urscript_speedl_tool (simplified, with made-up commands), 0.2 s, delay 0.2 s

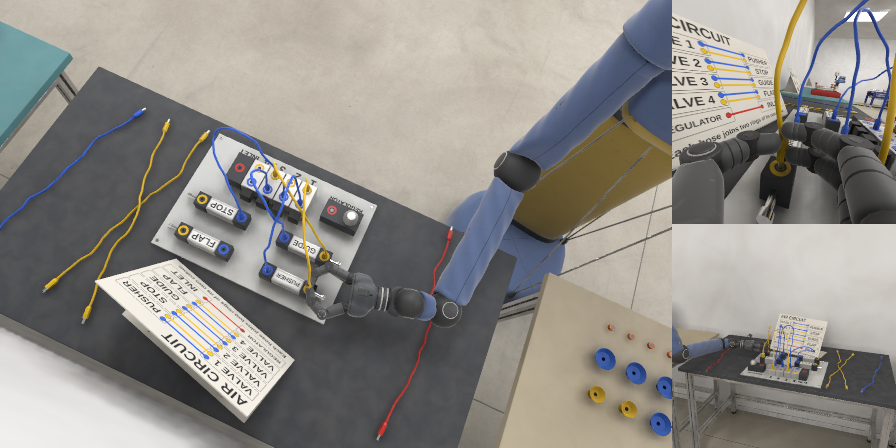R 46 1164 230, -98 7 17, 16 -4 99, 1, tips 0 -15 158, 15 5 162, -15 12 160. Base. Camera 1251, 10 94 32, 99 -10 0

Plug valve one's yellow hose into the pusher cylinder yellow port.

speedl(in_tool([-0.035, 0.001, 0.001, 0.00, 0.00, 0.00]), a=5)
rq_move(255)
set_thumb([0.000, 0.000, 0.000])
set_index([0.000, 0.000, 0.000])
set_middle([0.000, 0.000, 0.000])
set_base([0.000, 0.000, 0.00])
